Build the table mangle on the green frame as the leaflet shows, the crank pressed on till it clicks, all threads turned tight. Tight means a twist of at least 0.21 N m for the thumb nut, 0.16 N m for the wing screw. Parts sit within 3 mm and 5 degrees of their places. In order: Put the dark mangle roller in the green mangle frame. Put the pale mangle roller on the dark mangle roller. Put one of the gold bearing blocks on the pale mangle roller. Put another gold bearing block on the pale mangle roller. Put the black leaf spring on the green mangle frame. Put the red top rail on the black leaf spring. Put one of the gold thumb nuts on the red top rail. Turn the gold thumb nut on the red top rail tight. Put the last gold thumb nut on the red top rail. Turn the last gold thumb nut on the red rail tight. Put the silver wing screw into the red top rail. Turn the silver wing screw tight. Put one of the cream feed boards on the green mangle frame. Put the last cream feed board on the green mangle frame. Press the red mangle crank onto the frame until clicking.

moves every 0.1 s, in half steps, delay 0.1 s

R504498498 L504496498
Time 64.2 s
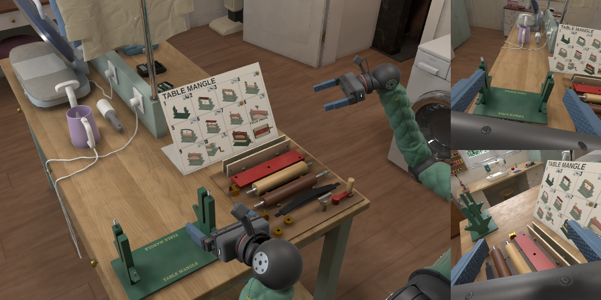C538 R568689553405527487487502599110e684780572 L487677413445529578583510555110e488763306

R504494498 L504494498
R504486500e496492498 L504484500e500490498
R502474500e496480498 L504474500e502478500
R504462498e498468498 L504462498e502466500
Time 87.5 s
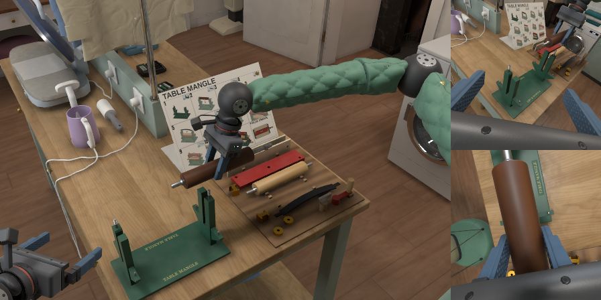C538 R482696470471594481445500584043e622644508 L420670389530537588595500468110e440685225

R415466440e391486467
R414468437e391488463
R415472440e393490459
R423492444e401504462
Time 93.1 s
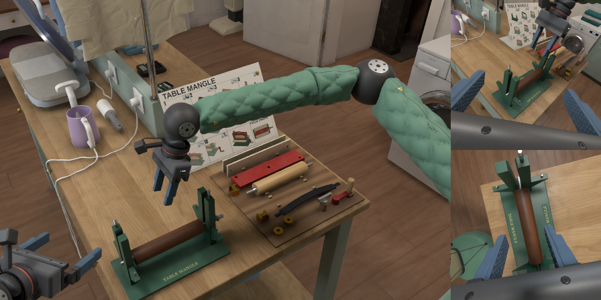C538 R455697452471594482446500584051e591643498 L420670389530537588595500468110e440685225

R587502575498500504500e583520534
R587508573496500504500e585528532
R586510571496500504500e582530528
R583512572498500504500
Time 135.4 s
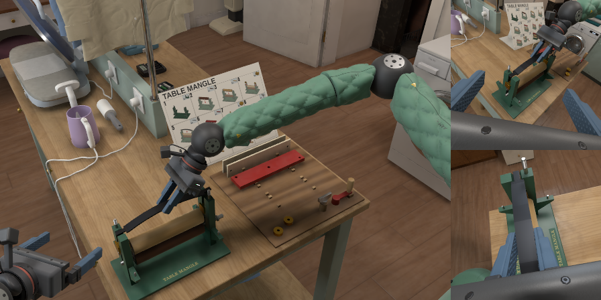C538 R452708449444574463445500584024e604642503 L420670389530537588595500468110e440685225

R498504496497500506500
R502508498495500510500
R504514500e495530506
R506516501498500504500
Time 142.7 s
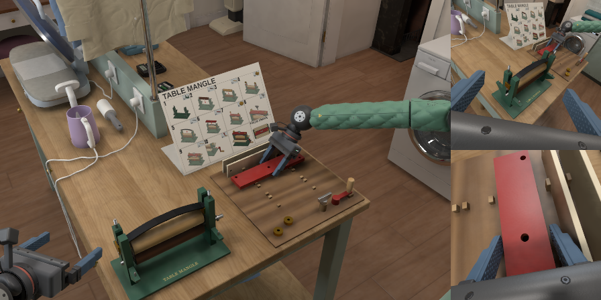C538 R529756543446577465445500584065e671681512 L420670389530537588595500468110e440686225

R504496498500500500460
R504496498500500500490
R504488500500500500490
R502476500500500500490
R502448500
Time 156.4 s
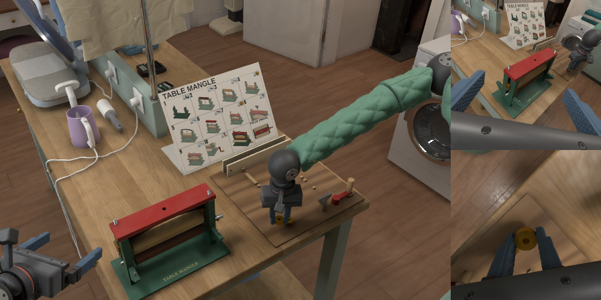C538 R532745471500600500400500495029e644645510 L420670389530537588595500468110e440685225

R502378498e515446485
R500380496e510448485
R488384495500496500500e494450483
R471392491500492500500e473456485
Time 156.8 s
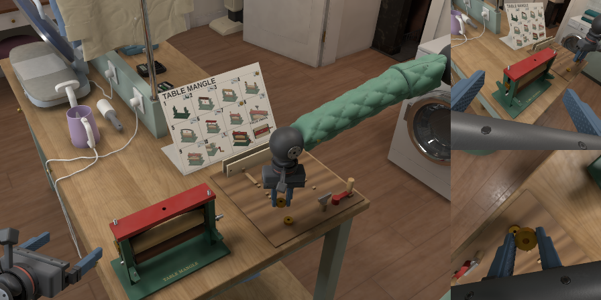C538 R532723471500600500400500495029e649634507 L420670389530537588595500468110e440685225

R439420482500484500500e435470490
R412446473500476500500e402480491
R399470468500470500500e382492491
R393478465500470500500e379500488
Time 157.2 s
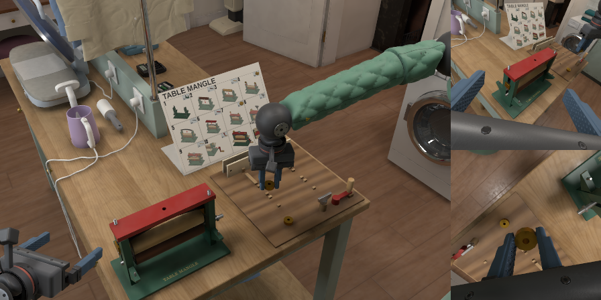C538 R520706467500600500401500484029e639626504 L420670389530537588595500468110e440685225

R395480466500470502500e379504484
R395480466500470502500e381508480
R395480466500468502500e380510474
R393482465500468500500e378514470
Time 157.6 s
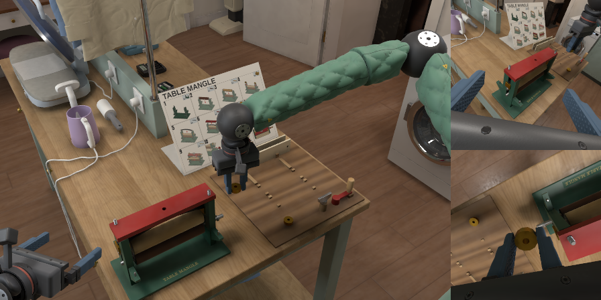C538 R497702460500600500407500463029e616625501 L420670389530537588595500468110e440685225

R393482465500470502500e381518466
R393482465500470502500e385518463
R395480466502470502500e386520457
R397480466502470502500e386520451
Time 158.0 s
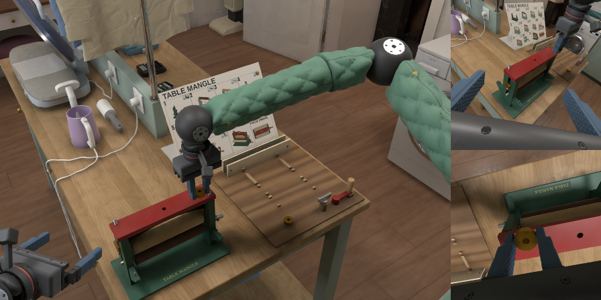C538 R474699453500600499418500442029e593627494 L420670389530537588595500468110e440685225

R393480465500468502500e385524445
R395480468500470502500
R395480468502470502500
R395482466502468502500
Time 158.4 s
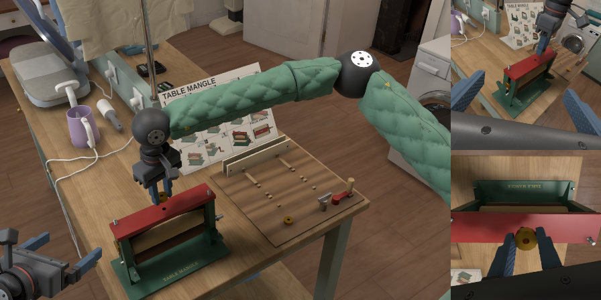C538 R451696445500600499433500426029e573630483 L420670389530537588595500468110e440685225

R399490468500470500500
R404500471500472500500
R438530480502482502500e425538442
R471554491502490502500
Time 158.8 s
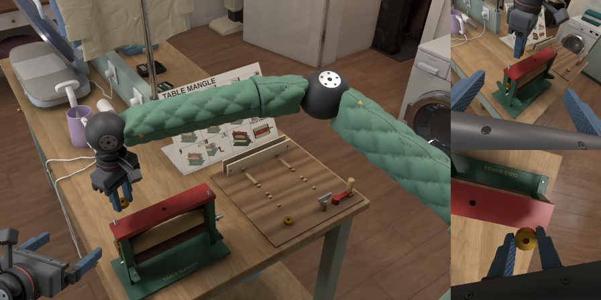C538 R429694438501600499451500413029e553636469 L420670389530537588595500468110e440685225

R496542502
hold
hold
hold
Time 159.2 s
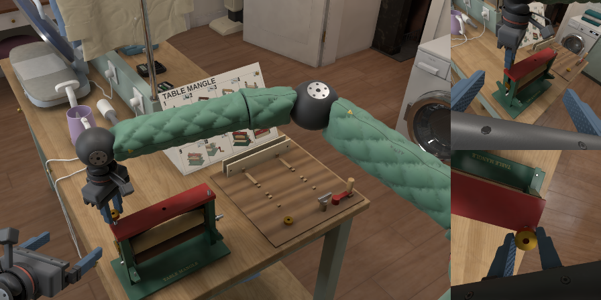C538 R425702437500600500455500411029e549640467 L420670390530537588595500468110e440685225

hold
R502498498
R502502498
R504508500
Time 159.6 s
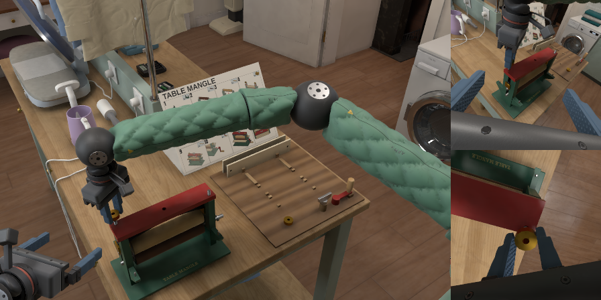C538 R425702436500600500455500411029e549640466 L420670389530537588595500468110e440685225

R504514500
R504520500
R504524500
hold
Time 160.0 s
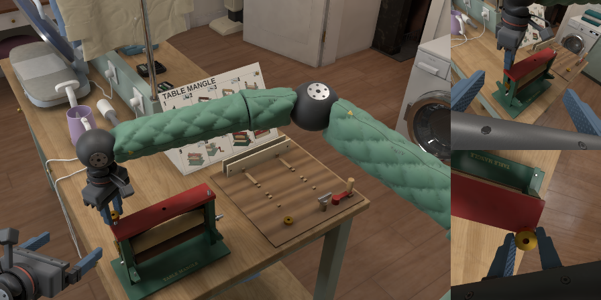C538 R425703436499600500455500411029e549640467 L420670389530537588595500468110e440685225

hold
hold
hold
R502500500500544502500
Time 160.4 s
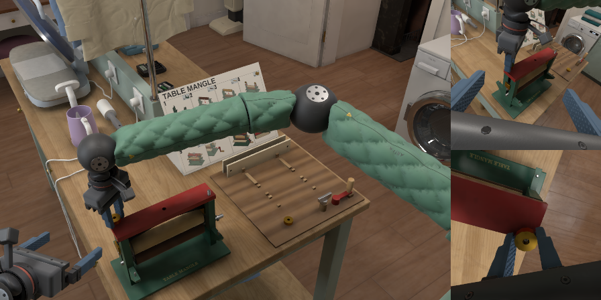C538 R425706437500600500455500411029e549642467 L420670390530537588595500468110e440685226

R502500500500588502500
R502500500500608500500e484490478
R502500500500610500500
R502500500502608502500
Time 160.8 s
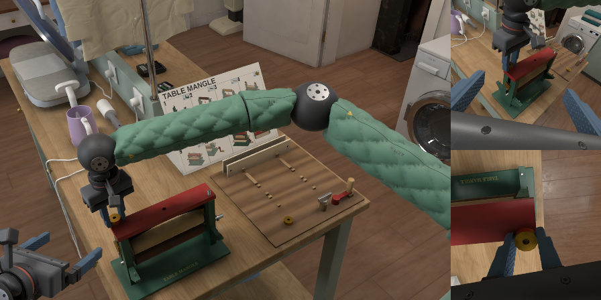C538 R425706436500600500418500443029e549639466 L420670389530537588595500468110e440685225

R502500500502610500500
R502500500500610500500e484486474
R502500500500612502500
R504500500500610500500
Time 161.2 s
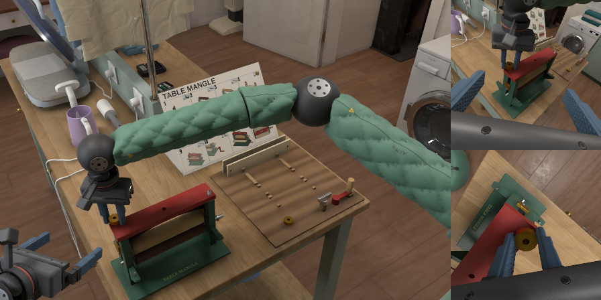C538 R425706436500600500402500518029e549634463 L420670389530537588595500468110e440685225

R504500500500610500500
R504500500502610500500e483484470
R504500500502610500500
R504500498500612500500
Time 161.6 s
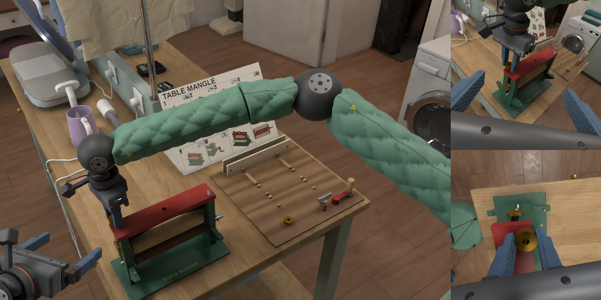C538 R425706436500600500442500581029e549628460 L420670389530537588595500468110e440685225

R504500498500610500500e479486466
R504500498502608500500
R504500498500612500500
R504500498500610500500
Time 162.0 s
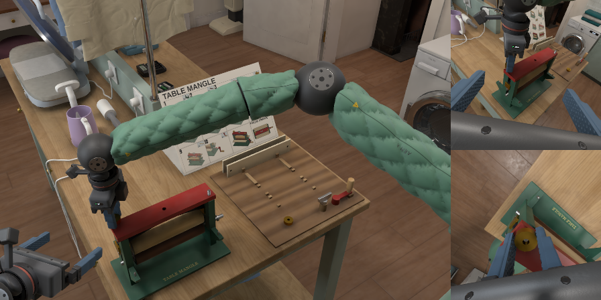C538 R425706437500600500517500598029e548621455 L420670389530537588595500468110e440685225

R504500498500610500500e476484457
R504500498500608500500
R504500498500608500500
R504500498500608500500
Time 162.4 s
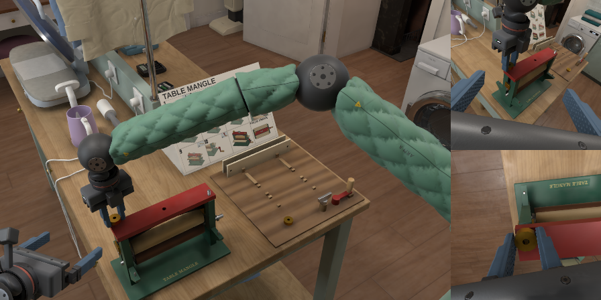C538 R425706437500600500582500557029e547615449 L420670389530537588595500468110e440685225

R504500498500612500500
R504500496500612500500
R502500496500610500500e471492445
R502500496500604500500
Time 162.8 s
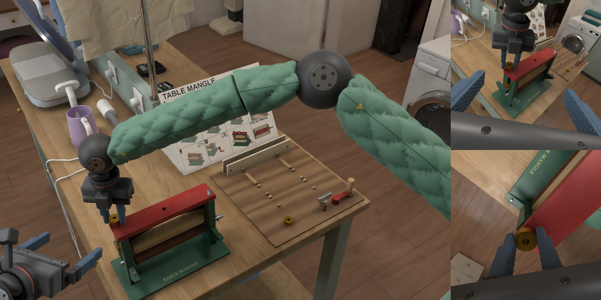C538 R425706437500600500598500482029e546609441 L420670389530537588595500468110e440685225

R502500498500600500500e476512474
R502500498500600500500e482526498
R502500498500598500500e482524496
R502500498500576500500
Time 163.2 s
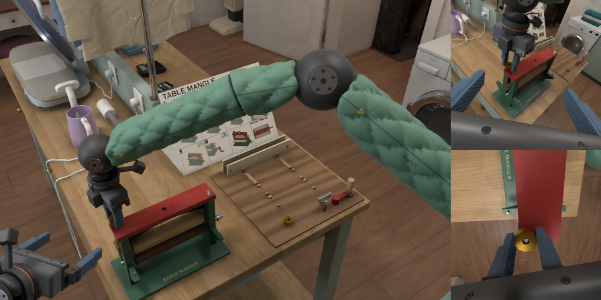C538 R425706437500600500562500421029e545606436 L420670389530537588595500468110e440685226

R502500498500538500500
hold
hold
R502500498500500502510
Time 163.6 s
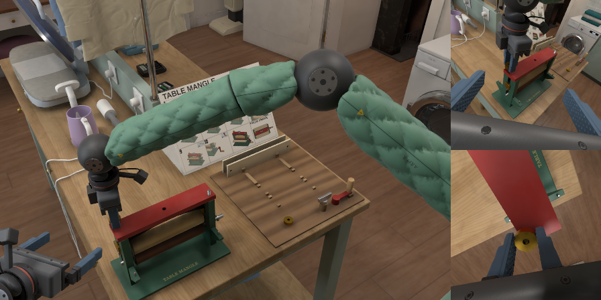C538 R425706437500600500532500405029e545605434 L420670389530537588595500468110e440685226

R502500498500500502507
hold
R502498498500500500500
hold
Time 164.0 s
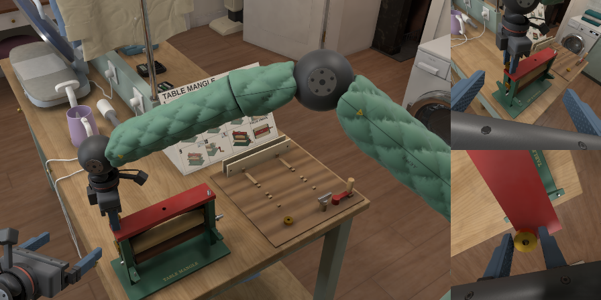C538 R425707437500600500532500405036e545605434 L420671389530537588595500468110e440685226

R506494499500472500500e490544537
R506496499500426500500e501584593
R504498504500396500500e502602601
R503498506500388500500
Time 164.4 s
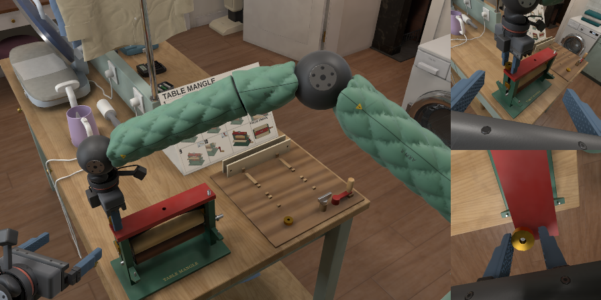C538 R425707436500600500562500421036e547610443 L420670389530537588595500468110e440685226

R502496500500386500500
R503496494500384500500
R503496494500384500500
R504496496500386500500
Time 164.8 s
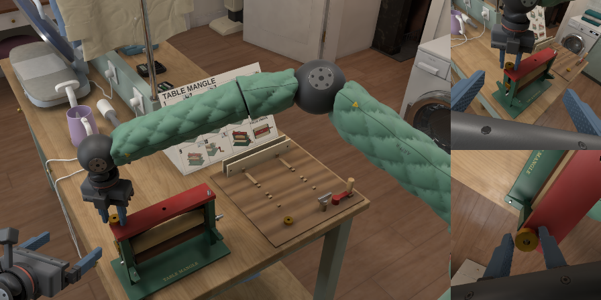C538 R425707437500600500600500491036e548621455 L420670389530537588595500468110e440685225

R504496500500386500500
R506498503500386500500
R504498502500384500500
R504498498500384500500e483544504
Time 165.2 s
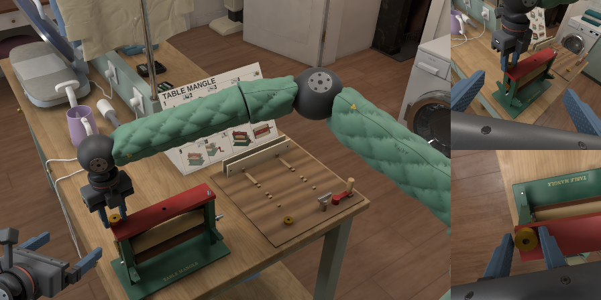C538 R425706437500600500574500567036e549628460 L420670390530537588595500468110e440685225

R502496496500386500500
R502496496500384500500
R504496498500384500500
R506498501500386500500
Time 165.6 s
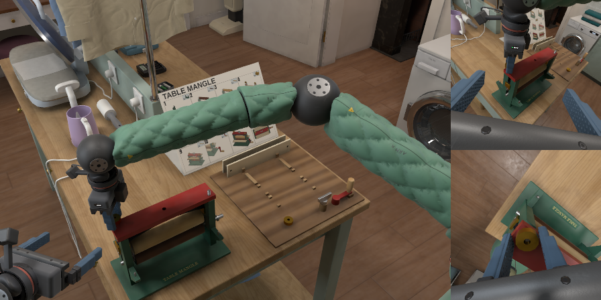C538 R425706436500600500500500600036e549634463 L420670389530537588595500468110e440685225

R504496502500386500500
R504496500500386500500e482536496
R502496498500386500500
R502496498500386500500
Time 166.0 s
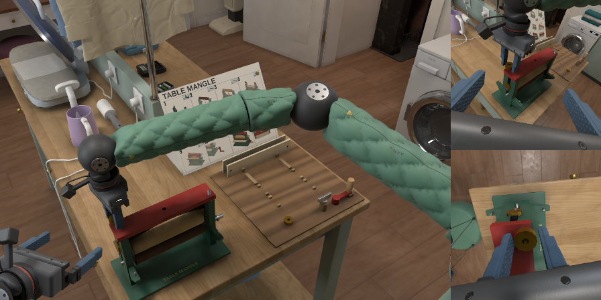C538 R425706437500600501427499568036e549640466 L420670390530537588595500468110e440685225

R504498498500384500500
R504496500500384500500
R504498500500384500500e479530490
R504498498500386500500
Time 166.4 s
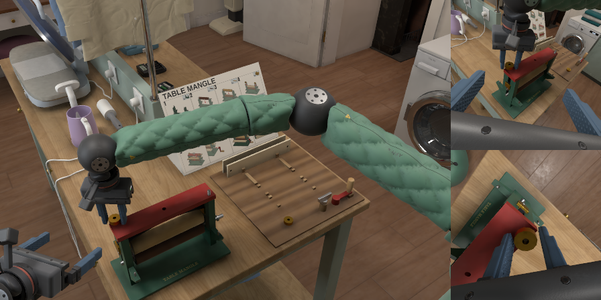C538 R425706437500600500400500492036e549645468 L420670389530537588595500468110e440685225

R504496498500384500500
R504496498500384500500
R504496500500414500500
R504496500500458500500
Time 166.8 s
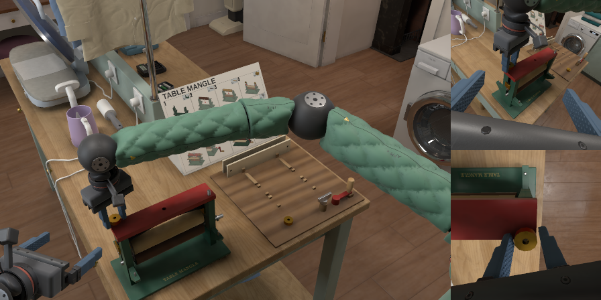C538 R425706436500600500437500422036e549649469 L420670389530537588595500468110e440685225

hold
R502496498500500500464
hold
hold
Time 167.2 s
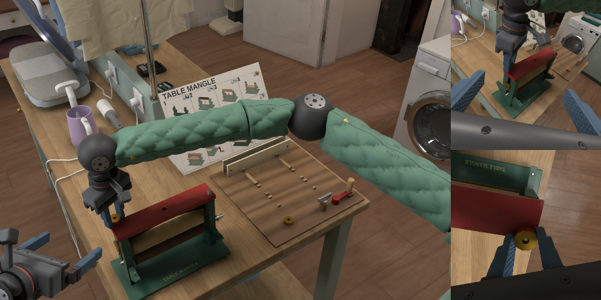C538 R425706437500600500445500417029e549650469 L420670389530537588595500468110e440685225

hold
hold
R504498498500528500500
R504498498500574500500
R504498498500604500500e484490480
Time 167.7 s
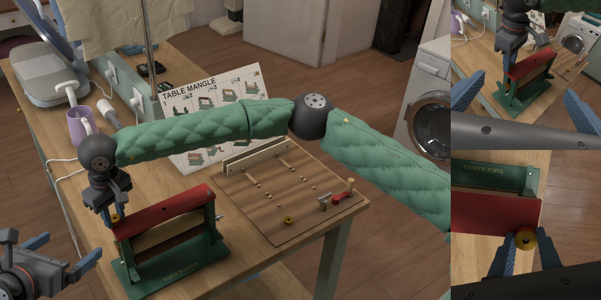C538 R425706437500600500433500425029e549649469 L420670389530537588595500468110e440685225

R504498498500612500500
R504498498500612500500
R504498498500614500500
R502498498500616500500
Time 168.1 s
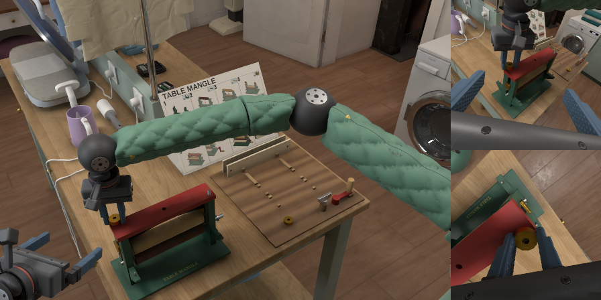C538 R425706437500600500400500496029e549645468 L420670389530537588595500468110e440685225

R502498498500616500500
R502498498500616500500e482488476
R502498498500614500500
R502498498500614500500
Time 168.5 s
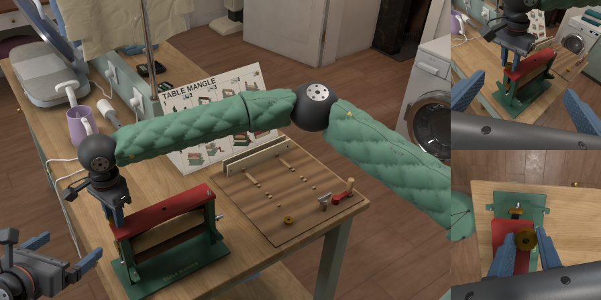C538 R425706437500600500430500571029e549641466 L420670389530537588595500468110e440685225

R502498498500616500500
R502498498500614500500
R502498498500612500500
R502498498500614500500e483484472
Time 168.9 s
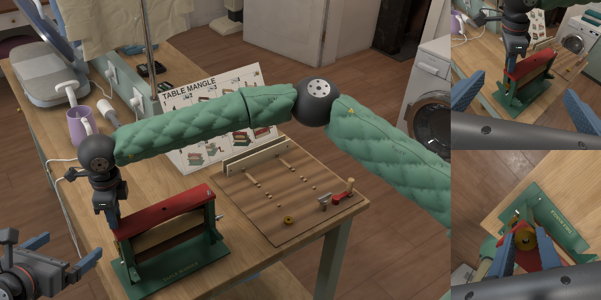C538 R425706437500600500505500600029e549636464 L420670389530537588595500468110e440685225

R502498498500614500500
R502498498500614500500
R502498498500614502500
R502498498500614502500
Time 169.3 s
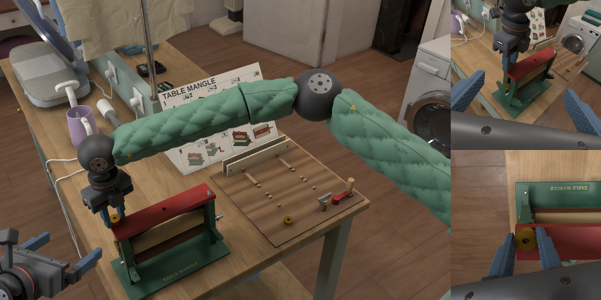C538 R425706437500600500577500563029e549630461 L420670389530537588595500468110e440685225

R502498498500614500500
R502498498500614500500e479484464
R502498498500616502500
R502498498500614500500
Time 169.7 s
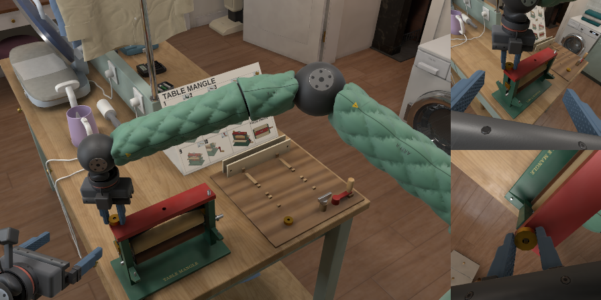C538 R425706437500600500599500487029e548623456 L420670389530537588595500468110e440685225

R504498498500616500500
R504498498500616500500
R504498498500616500500
R504498498500584500500
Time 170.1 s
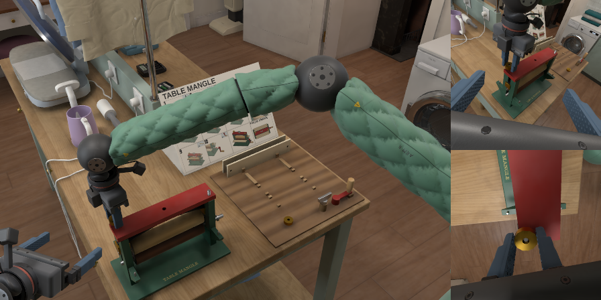C538 R425706437500600500556500417029e547616450 L420670389530537588595500468110e440685225

R504498498500540500500
hold
hold
R504498498500498500510
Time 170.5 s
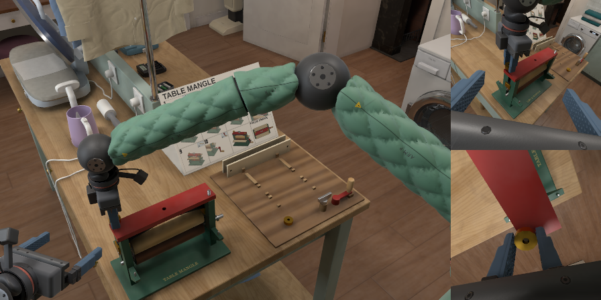C538 R425706437500600500531500405029e547613447 L420670389530537588595500468110e440685225

R504498498500498500507
hold
hold
R504494502500490500500
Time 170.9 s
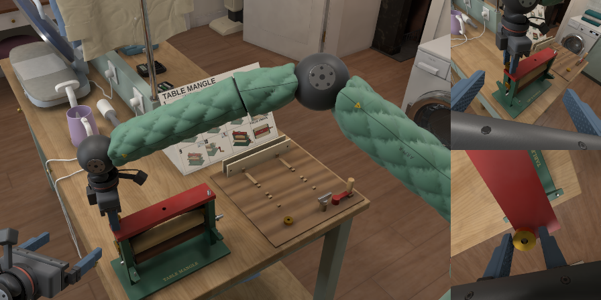C538 R425707436500600500532500405036e547613447 L420670389530537588595500468110e440685225

R504494502500450500500
R504496500500410502500
R504498500500388502500e488548523
R504498500500386500500
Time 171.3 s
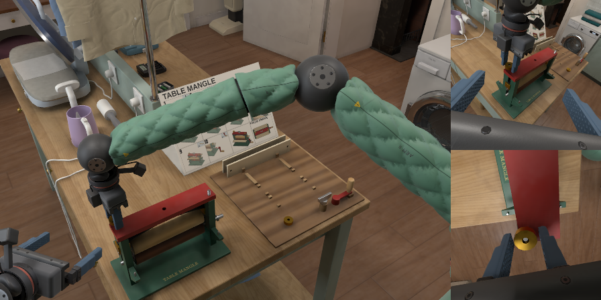C538 R425706437500600500569500427036e548616450 L420670389530537588595500468110e440685225

R504498498502384500500
R504498498500388500500
R504496498500388500500
R502496500500388500500
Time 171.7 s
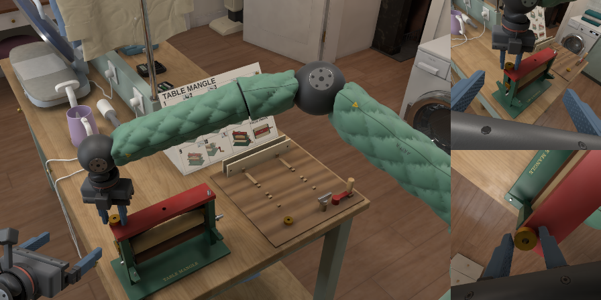C538 R425707436500600500600500502036e549622456 L420670389530537588595500468110e440685225

R504498500500384500500
R504496498500384500500
R504498498500384500500
R502496498500386502500e484540502
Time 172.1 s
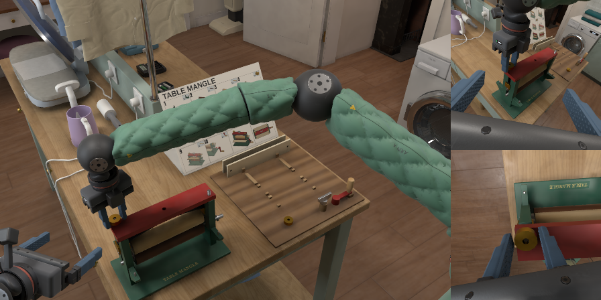C538 R425706437500600500567500575036e549630461 L420670389530537588595500468110e440685225

R504498500500384502500
R504496498500386500500
R504498500500386500500
R502496500500386500500
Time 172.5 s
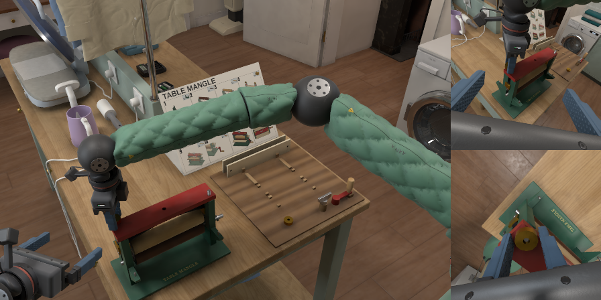C538 R425707436500600500490500600036e549635464 L420670389530537588595500468110e440685225

R504498500500384500500
R504498498500386500500
R504496498500384500500e484534494
R504496498500386500500
